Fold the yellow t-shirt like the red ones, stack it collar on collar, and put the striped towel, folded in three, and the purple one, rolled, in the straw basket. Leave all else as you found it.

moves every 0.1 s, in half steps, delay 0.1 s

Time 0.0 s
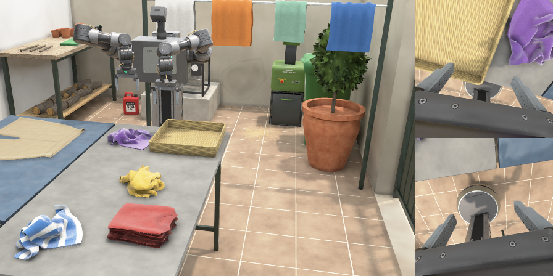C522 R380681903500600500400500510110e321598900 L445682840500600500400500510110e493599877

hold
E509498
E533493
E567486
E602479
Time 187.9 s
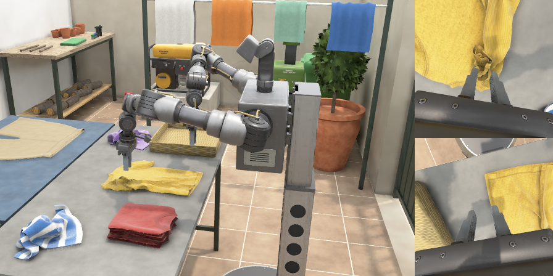C522 R485697731499600491483491402030e493607794 L415708688494600501483500401024e451620637

L502502498
L501506496
L503512493
L505518491500500498500
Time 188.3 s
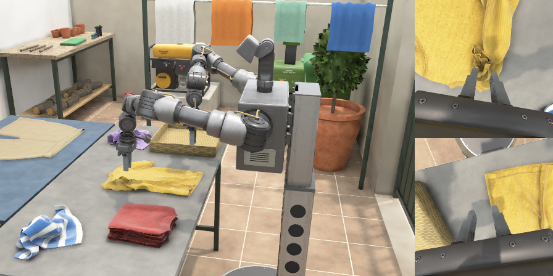C522 R485697731499600491483491402030e493607794 L415709687494600501483500401024e450621636

L505524491
L503530491
L503532495
L502532498
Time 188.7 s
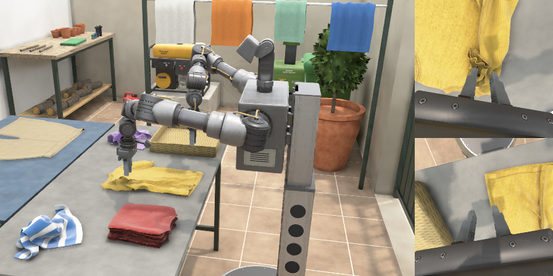C522 R485697731499600491483491402030e493607794 L416715685495600501483500401024e449624635

L500528500
L500522500
L500514500
L502510500
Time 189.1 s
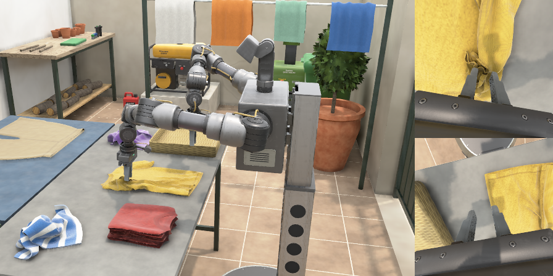C522 R485697731499600491483491402030e493607794 L416720685495600501483500401024e449628636

hold
L500502500
hold
hold
L500498500500500500494
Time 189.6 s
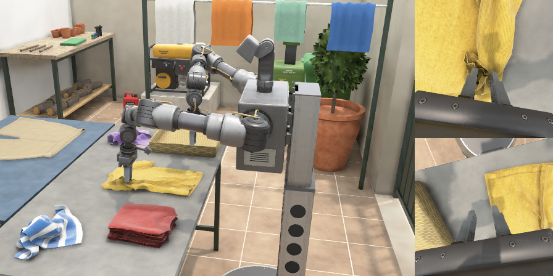C522 R485697731499600491483491402030e493607794 L416721685495600501483500401024e449628636

L500498498500500500483
L499498494
L499500492500502500478
L499500494
L499500496
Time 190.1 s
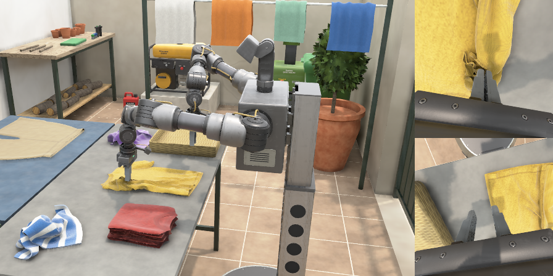C522 R485697731499600491483491402030e493607794 L416721684495600501482500402003e449628635

hold
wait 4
L500498500
L500494502
L501488506
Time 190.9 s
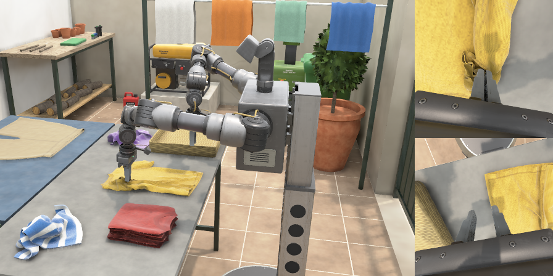C522 R485697731499600491483491402030e493607794 L416720684495600501482500402003e449628635

L501484508
L502480510
L502476512e506478511
L500476512500498502500
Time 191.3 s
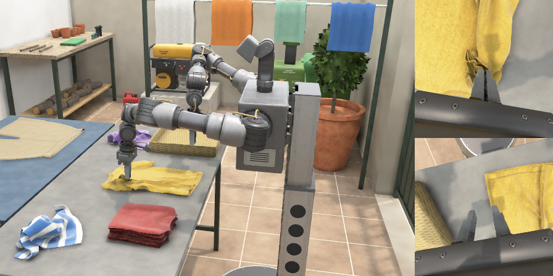C522 R485697731499600491483491402030e493607794 L416717686495600501482500402003e450625636

L499480508
L501488504
L501492504
hold
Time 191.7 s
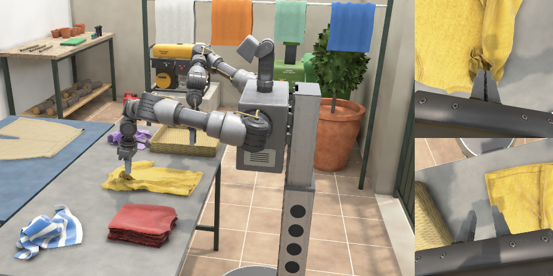C522 R485697731499600491483491402030e493607794 L416713687494600501483500401003e450622637

hold
hold
L498500502
L497500507498500502500
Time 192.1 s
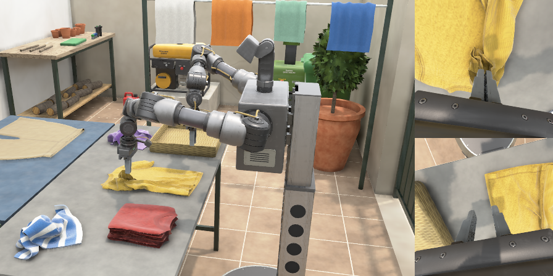C522 R485697731499600491483491402030e493607794 L416713688494600501483500401003e450622638

L496500513497500505500
L493500517497500507500
L490500522497500509500
L490500526498500511500
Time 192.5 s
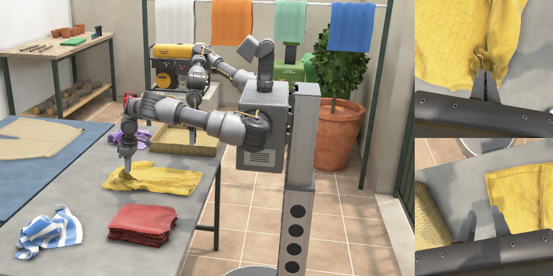C522 R485697731499600491483491402030e493607794 L414713691490600499483498402003e452623643

L491500528496500511500
L491500528496500511500
L489504528498500511500
L488508526497500509500
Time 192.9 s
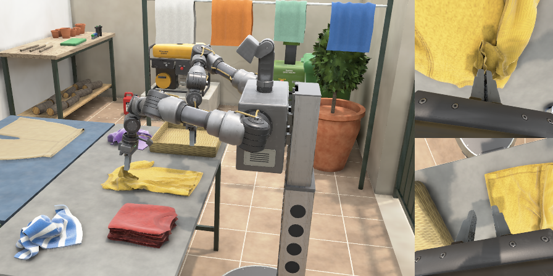C522 R485697731499600491483491402030e493607794 L412713697483598497483494402003e455624650

L490514526497500509500
L492518526497500509500
L494522523499500506500
L496522521499500506500
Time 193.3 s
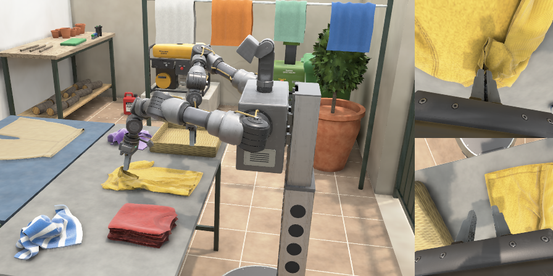C522 R485697731499600491483491402030e493607794 L410717702478597495484492402003e458629657

L497524517499500506500
L498524513501500506500e506530513
Re498502498 L500524512e503528506
L499522506501500504500
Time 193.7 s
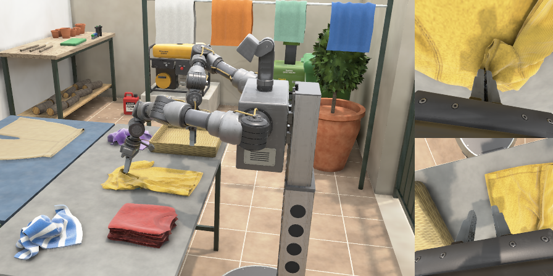C522 R485697731499600491483491402030e492606794 L410722706475597496484491402003e460634661

L501518506
L499504504
hold
hold
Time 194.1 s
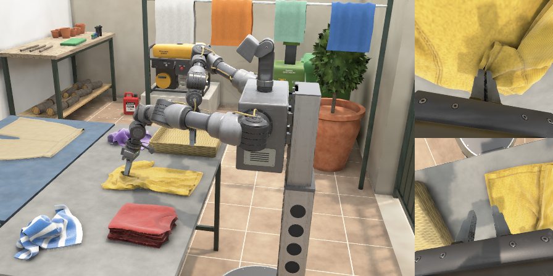C522 R485697731499600491483491402030e492607795 L410724706473596496484491402003e461636662

hold
L502502500
L506502501
L510502500
L514502500
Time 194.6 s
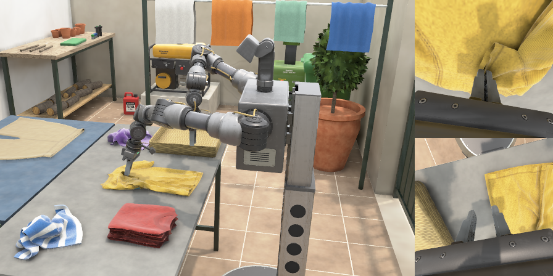C522 R485697731499600491483491402030e492607795 L411725707473596496484491402003e460636661

L516504501
L516504501
L512504500
L508502501500500500523
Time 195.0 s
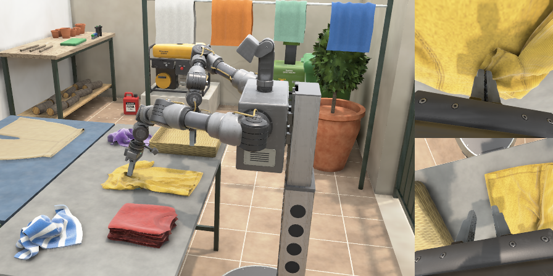C522 R485697731499600491483491402030e492607795 L414726707473596496484491402003e459635660

hold
hold
hold
hold
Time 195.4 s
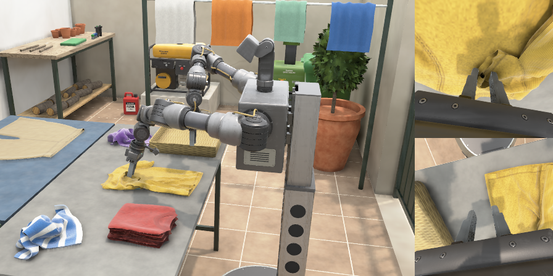C522 R485697731499600491483491402030e492607795 L414726707473596496484491402026e459635660

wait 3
R495496507 L502498500
R489490518 L502494502502500500500
R478484536 L500488502502500498500
R466478551 L500482502502500498500
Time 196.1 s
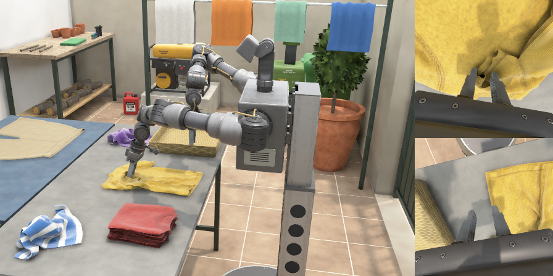C522 R483696734499600491483491402030e496606798 L415725707473596496484492402026e459635660

R456474559502500500500 L501476504501500496500
R446474562 L500472502503500495500
R441480555e525488516 L500468500503500495500
R434484550e517476503 L502464498503500495500
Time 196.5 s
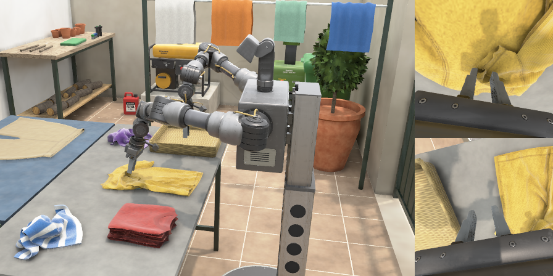C522 R473691746499600491483491402030e502605804 L415720708476597498483494402026e458631658

R428490541e500480490 L504460497505500491500
R422496532e485492482 L509454496510500486500
R414504529502500502500 L525448492515502481500
R405506527 L540440483516502477500
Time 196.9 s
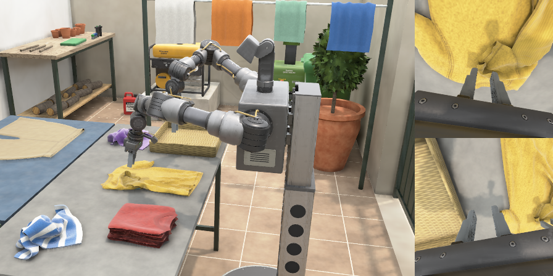C522 R458689755499600491483491402030e500603801 L416711707483599503483500401026e456624652

R410510522 L553442478518502474500
R422510518 L562452481518502474500
R441512512 L568470484513502479500
R458512505 L573488489507502483500
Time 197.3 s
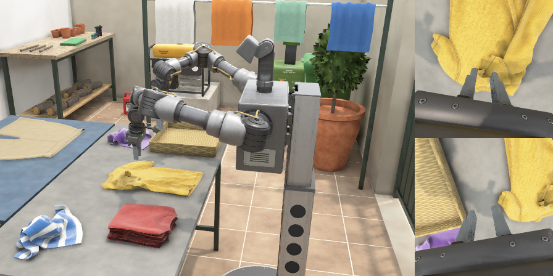C522 R441691759499600492483492402030e492606794 L427700703500599515483515403026e450619636

R471514497502500502500 L578500492501500486500e493496473
R474516492 L587504497500500486500e497490484
R477516486502500502500 L591504500498502486500e501490494
R479516483502500500500 L594506502498502488500
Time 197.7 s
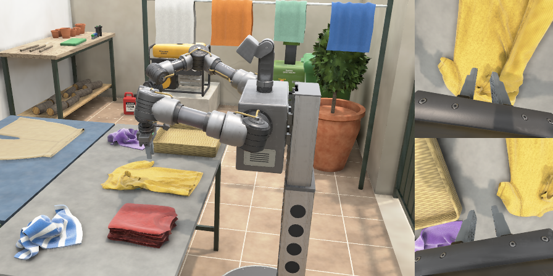C522 R434694759499600493483493402030e488608789 L444700702509598517484518403026e449618632

R482518481504500499500 L592508504498502488500
R486518480 L590508506498500488500
R492520477 L587510509496500489500
R494522479502500500503 L582512514496502491503
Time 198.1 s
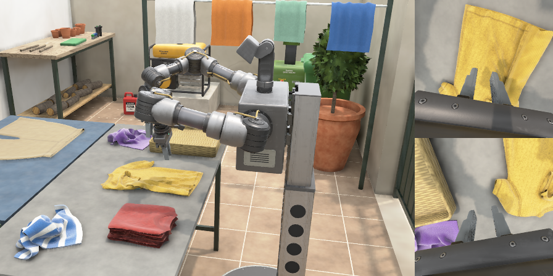C522 R431698755499600495483495402030e484610784 L463701703517597515485518403026e449621633

R496526478504500499500 L579518523494502491500
R498526478504500499504 L574526528495502493506
R500530476504500501500 L573532534493502493500
R504532475504500501500e486510480 L570536538493502493500
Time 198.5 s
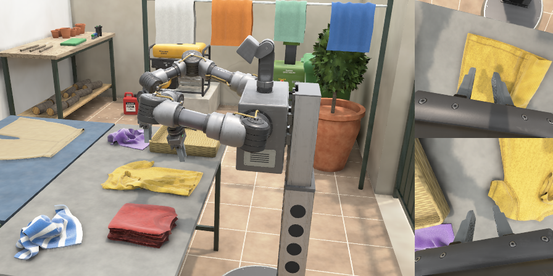C522 R430703750500600497483497401034e481614780 L479706708523597511484515402032e452626643

R506530477504502499500 L562538540495500495500
R506526479504500499500 L551534538495500495500
R505520483 L535524526
R502512489 L521516517
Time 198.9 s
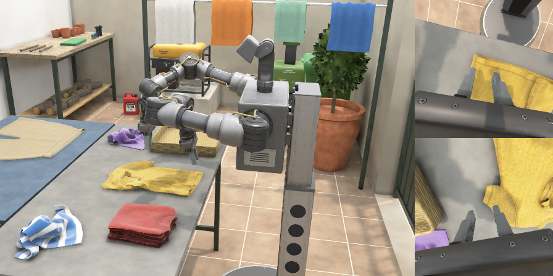C522 R431709745500600500483500401034e479616776 L491713716527596506484511402032e457632655

R501504496 L510508508500500500500
hold
hold
hold
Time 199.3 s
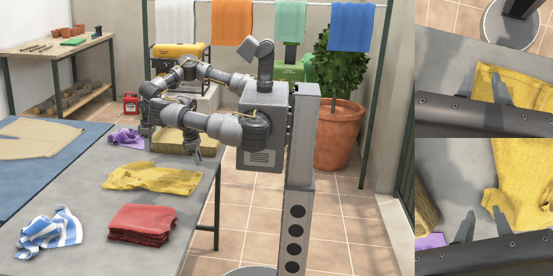C522 R431710744500600500483500401034e478616776 L493714717527596506484511402032e457633656

hold
R504504497 L500504502
R507508493 L501510504498500500500
R510516486 L502518510496500501500
R513524483500502500500 L502524514494502499500
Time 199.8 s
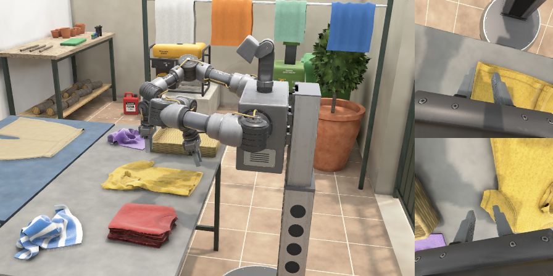C522 R432712743500600500483500401034e478617776 L493716718527596505484509402032e458634658

R513534483 L502530514492502499500
R510538488 L502532510492502501500
R505542491 L501532504
R501544496 L500530500
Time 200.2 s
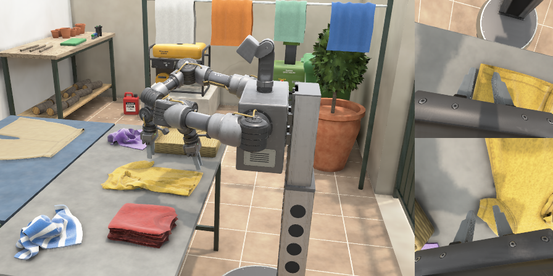C522 R435720741500600500482500402034e477622775 L493723720527596500483504402032e462637664

R500540500 L500524500
R500536500 L500520500
R500526500 L500512500
R502514500 L500506500
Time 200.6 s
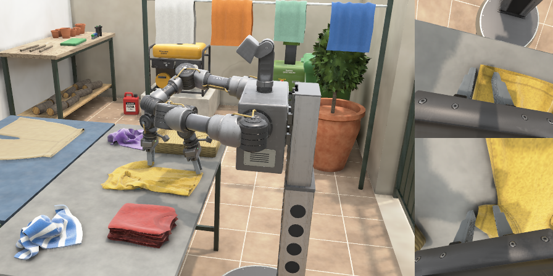C522 R434727740500600500482500402034e476628775 L493727720527596500483505402032e462640664

R500506500
hold
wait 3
R502502500 L502502500
R502504500 L502504500
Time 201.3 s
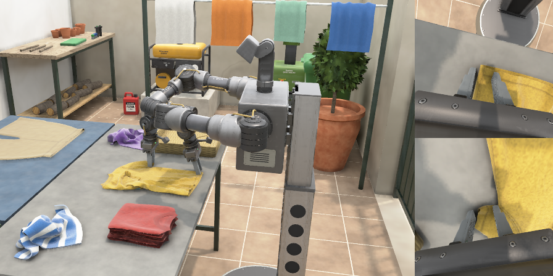C522 R434728740500600500482500402034e476628775 L493727720526596500483505402032e462640664

R500506500500500498500 L502506500
L502506500
R500504500
R500506500
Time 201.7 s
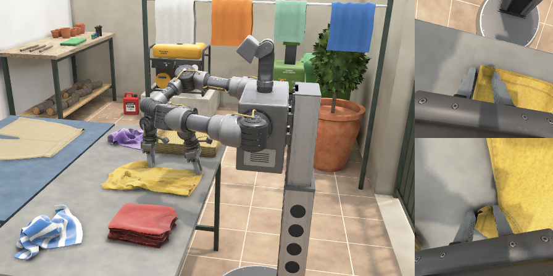C522 R434729740501600500482500402034e475629774 L493728720526596500483505402032e462640664

hold
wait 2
R500504500500500500490 L500504500500500498493
hold
hold
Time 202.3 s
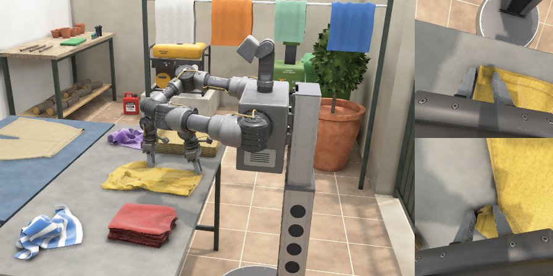C522 R434729740500600500482500402032e476629775 L493728720527596499483504402032e462640664

R500506502502500500500
R500506502502500500490 L500504500500500500490
R500504502502500500490 L500504500500500500490
L500504502
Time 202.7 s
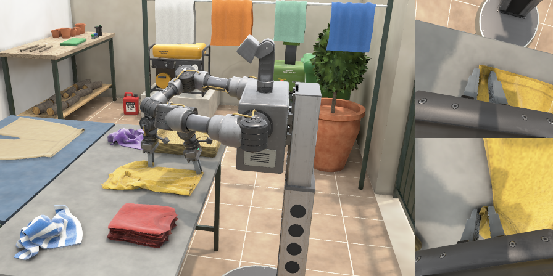C522 R434729740500600500482500402015e475629774 L493728720527596499483504402015e463640665

L500506502
R502506502500500500493 L500506502500498500493
L500504500
L500504500502500500500
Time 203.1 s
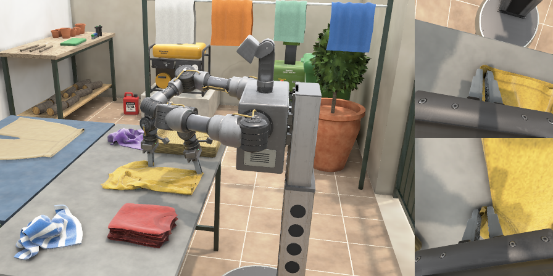C522 R435729740500600500482500402011e476629775 L493728720526596499484504401007e463641665

hold
R501506504502500498495 L500504500500500500495
L500506502
hold
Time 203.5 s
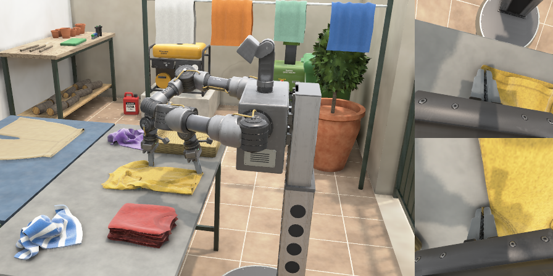C522 R435729740500600500482500402003e476629774 L493728720526596500483504401003e462641664

hold
L500504500
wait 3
R500500502 L500502500502500500500
R500494502 L500500500
R498482498 L500494498504500501500
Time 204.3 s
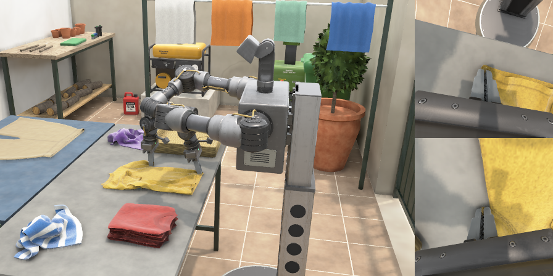C522 R435729740500600500482500402003e476629774 L493728720526597500483505402003e462641664

R499470492 L499488496506500501500
R498462486 L499482494507498503500
R497460482 L499480492509498503500
R497460480502500502500 L498480490511498504500
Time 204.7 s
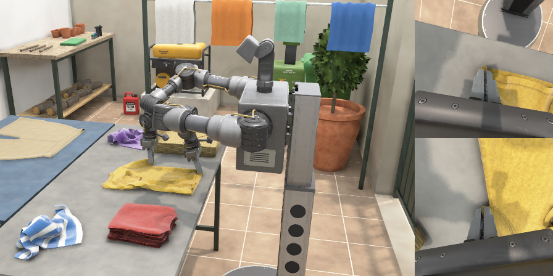C522 R434723739500600500482500402003e476624773 L493725719525597504484508402003e459639660

R496462476505500503500 L498482488513498502500
R494464468505500505500 L498484486513498502500
R494468465505500505500 L497484484513498502500
R493474461505500505500 L497486482513498504500
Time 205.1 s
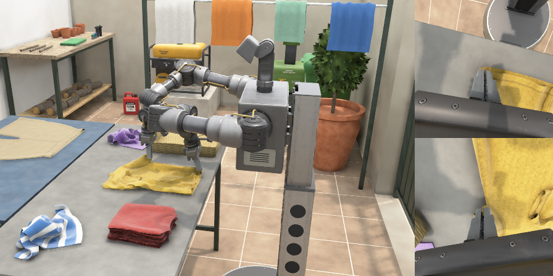C522 R433715733498600503482502402003e475619769 L493722717523596513485517403003e455638652

R493482461505500503500 L497490480513498504500
R493488459507500503500 L497494480515498503500
R492490457507500505500 L496496478517498503500
R492494455509500505500 L496496476517498503500
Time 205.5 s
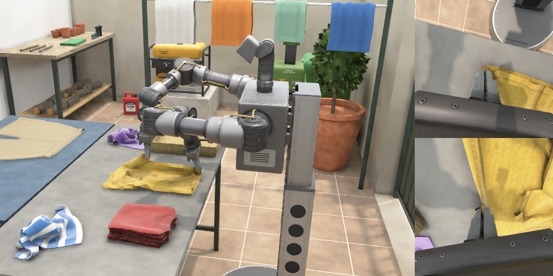C522 R432711725495600507482506402003e473618760 L492720713520595523485526405003e451640643

R494496452509500505500 L497496474515498503500
R494500454509500505500 L498498476515498503500
R494502456509498506500 L496502478515498505500
R492510457509500506500 L497506480515498503500
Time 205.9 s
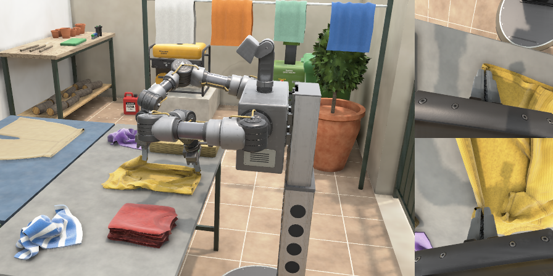C522 R430711715492599513482511402003e470618748 L491719708517592534486536408003e448643633

R492516457509500506500 L497508480515500503500
R493524459509500506500 L497510480515500503500
R493526463509500506500 L497510482515498503500
R494530467507500507500 L499514484513498504500
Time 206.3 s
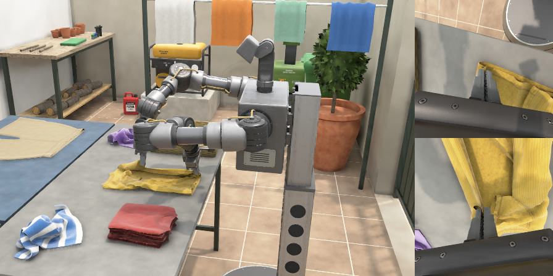C522 R428715707487597519482517403003e469621736 L490721704514589543486545412003e447648623

R495530470507500507500e499520451 L498516486513498504500
R496532476507500505500e500522455 L498516488511498504500
R497528480507500505500e501522461 L498516490511498502500
R498522486505500503500e501518473 L501512492507498503500
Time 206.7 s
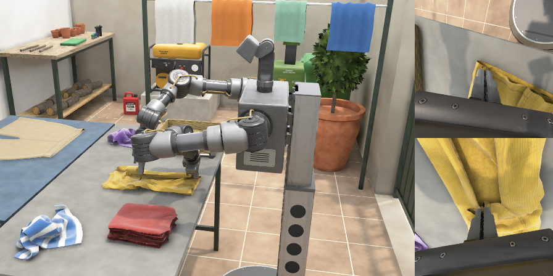C522 R427721701483596524481521404003e469626727 L490724701511585551486552416003e447655615

R499514494 L501508496504498501500
R500504498 L500502500502500502500
hold
hold
